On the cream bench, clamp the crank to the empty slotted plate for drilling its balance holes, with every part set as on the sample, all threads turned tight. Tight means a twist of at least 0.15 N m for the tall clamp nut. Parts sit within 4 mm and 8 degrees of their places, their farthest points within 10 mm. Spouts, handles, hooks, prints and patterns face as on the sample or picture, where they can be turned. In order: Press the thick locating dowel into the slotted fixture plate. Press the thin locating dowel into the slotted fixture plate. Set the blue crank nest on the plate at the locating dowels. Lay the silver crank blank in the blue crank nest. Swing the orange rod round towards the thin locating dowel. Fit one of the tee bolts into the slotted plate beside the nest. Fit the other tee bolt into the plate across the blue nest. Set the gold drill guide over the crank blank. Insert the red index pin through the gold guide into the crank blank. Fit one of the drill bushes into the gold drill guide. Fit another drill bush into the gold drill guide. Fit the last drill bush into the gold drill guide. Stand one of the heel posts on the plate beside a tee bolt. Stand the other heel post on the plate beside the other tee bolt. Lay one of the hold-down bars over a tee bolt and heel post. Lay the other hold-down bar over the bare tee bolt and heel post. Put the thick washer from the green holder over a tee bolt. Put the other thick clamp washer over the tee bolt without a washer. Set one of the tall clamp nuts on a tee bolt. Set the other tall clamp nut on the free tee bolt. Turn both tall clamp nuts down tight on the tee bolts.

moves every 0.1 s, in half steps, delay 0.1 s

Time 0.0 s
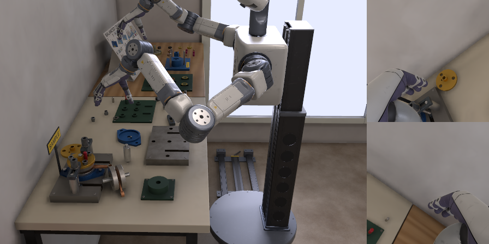C528 R442622694500600500400500505096t515488623i521606624m504606625r487607622l472604602e509620748 L437645572500600500600500495096t515512623i521394624m504394625r487393622l472396602e509641519

hold
Lm500502500
Li498500500m500519499r500511501l500502501
Li496500500m500544485r500542494l502524507
Li495500500m501555462r502563467l506554496
Lm502541456r503551448l507561468
Li498500500m502517469r502523457l505538455
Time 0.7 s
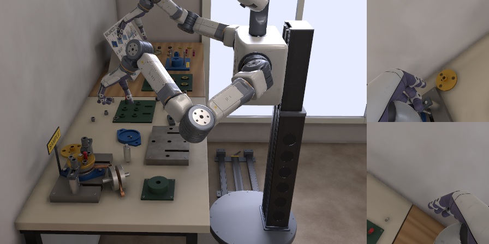C528 R442622694500600500400500505096t515488623i521606624m504606625r487607622l472604602e509620748 L437645572500600500600500495073t515512623i516395624m505452591r489457591l477451597e509641519

Ll501510466
Lm500501494l500499484
Lm500500496r500500498
Lr500499496l501500496
R500502496498498500500 Lr500500498
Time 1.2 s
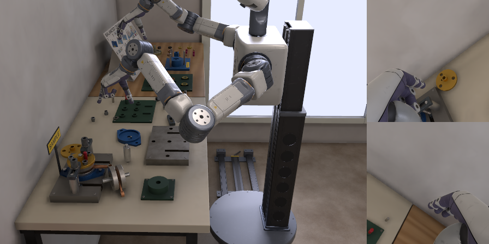C528 R442622694500600500400500505096t515488623i521606624m504606625r487607622l472604602e509620748 L437645572500600500600500495072t515512623i515394624m506456575r490460569l479461561e509641519

R503504490494498500500 Lr500500498
R505506484490496497500e506500506 Lr500500498
R505506478488494497500e507496509
R508506472484492497500e509496511
R512508465478492495500e511494511
